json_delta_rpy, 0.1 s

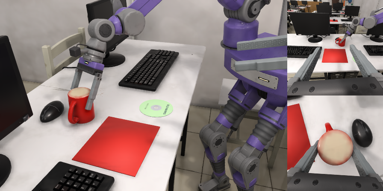R 701 -92 62, 44 17 -88, 36 -93 0, 76. L 459 305 306, 64 -73 -24, -73 -68 12, 80. Camera 866 647 487, -41 -77 -48, -88 47 0

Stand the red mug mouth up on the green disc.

{"right": {"position": {"x": -1.5, "y": 1.3, "z": 10.5}, "rotation": {"roll": 2.2, "pitch": -0.1, "yaw": 0.0}, "grip": 0.82}, "left": {"position": {"x": 0.9, "y": -7.5, "z": -5.5}, "rotation": {"roll": -2.0, "pitch": 1.4, "yaw": -0.8}}}
